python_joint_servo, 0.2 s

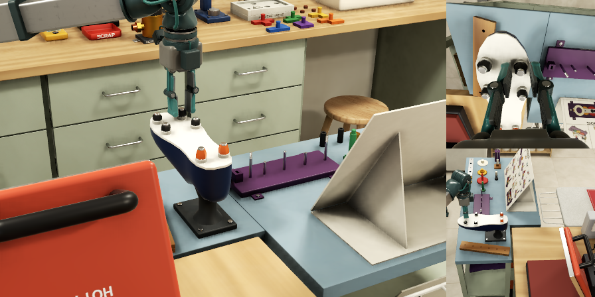R joints 38 102 191 191 0 -102 -134, 696 -511 171, -1 0 -100, 99 10 -1, 26. Torso joints 648. Base. Camera 215 -1620 667, 41 80 -44, 89 -46 1
arm.servo_j([0.669, 1.775, 0.191, 0.191, -0.003, -1.780, -2.342])
arm.gripper.move(0.026)
torso.move(0.648)
base.move(0.000, 0.000, 0.000)

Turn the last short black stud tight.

arm.gripper.move(0.000)
